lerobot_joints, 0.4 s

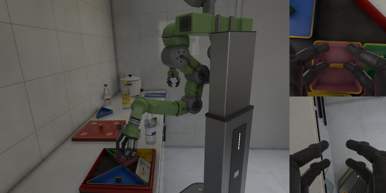R joints -5 -24 96 49 110 133 -92, 529 -247 216, 27 -32 -91, -77 -64 0, 27, tips 18 -22 146, 18 22 146, -18 22 146, -18 -22 146. L joints 76 -53 53 106 17 -92 135, 119 521 48, -5 50 -86, 100 6 -2, 27, tips 18 22 146, 18 -22 147, -18 -24 148, -18 19 148. Torso joints 704. Base. Camera -581 882 538, 78 -57 -26, -60 -80 -6
{"right_j1.pos": -4.8, "right_j2.pos": -24.5, "right_j3.pos": 96.2, "right_j4.pos": 49.3, "right_j5.pos": 110.5, "right_j6.pos": 132.6, "right_j7.pos": -92.0, "right_grip.pos": 22, "right_thumb_x.pos": 18.4, "right_thumb_y.pos": -21.8, "right_thumb_z.pos": 146.3, "right_index_x.pos": 18.4, "right_index_y.pos": 21.7, "right_index_z.pos": 146.4, "right_middle_x.pos": -18.4, "right_middle_y.pos": 21.7, "right_middle_z.pos": 146.4, "right_ring_x.pos": -18.4, "right_ring_y.pos": -21.7, "right_ring_z.pos": 146.4, "left_j1.pos": 76.0, "left_j2.pos": -53.1, "left_j3.pos": 52.6, "left_j4.pos": 105.7, "left_j5.pos": 17.4, "left_j6.pos": -91.6, "left_j7.pos": 134.5, "left_grip.pos": 22, "left_thumb_x.pos": 18.4, "left_thumb_y.pos": 21.7, "left_thumb_z.pos": 146.4, "left_index_x.pos": 18.4, "left_index_y.pos": -21.6, "left_index_z.pos": 146.5, "left_middle_x.pos": -18.4, "left_middle_y.pos": -24.3, "left_middle_z.pos": 147.7, "left_ring_x.pos": -18.4, "left_ring_y.pos": 19.5, "left_ring_z.pos": 148.4, "t1.pos": 703.6, "forward.pos": 0.0, "left.pos": 0.0, "turn_left.pos": 0.0}

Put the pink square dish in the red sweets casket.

{"right_j1.pos": -4.7, "right_j2.pos": -24.5, "right_j3.pos": 96.2, "right_j4.pos": 49.3, "right_j5.pos": 110.5, "right_j6.pos": 132.6, "right_j7.pos": -92.0, "right_grip.pos": 22, "right_thumb_x.pos": 18.4, "right_thumb_y.pos": -21.9, "right_thumb_z.pos": 146.3, "right_index_x.pos": 18.4, "right_index_y.pos": 22.0, "right_index_z.pos": 146.5, "right_middle_x.pos": -18.4, "right_middle_y.pos": 22.0, "right_middle_z.pos": 146.5, "right_ring_x.pos": -18.4, "right_ring_y.pos": -22.0, "right_ring_z.pos": 146.5, "left_j1.pos": 75.6, "left_j2.pos": -53.0, "left_j3.pos": 52.5, "left_j4.pos": 105.6, "left_j5.pos": 16.8, "left_j6.pos": -91.4, "left_j7.pos": 134.8, "left_grip.pos": 22, "left_thumb_x.pos": 18.4, "left_thumb_y.pos": 21.9, "left_thumb_z.pos": 146.4, "left_index_x.pos": 18.4, "left_index_y.pos": -22.2, "left_index_z.pos": 146.2, "left_middle_x.pos": -18.4, "left_middle_y.pos": -24.2, "left_middle_z.pos": 147.7, "left_ring_x.pos": -18.4, "left_ring_y.pos": 23.8, "left_ring_z.pos": 145.5, "t1.pos": 703.6, "forward.pos": 0.2, "left.pos": 0.1, "turn_left.pos": 0.0}
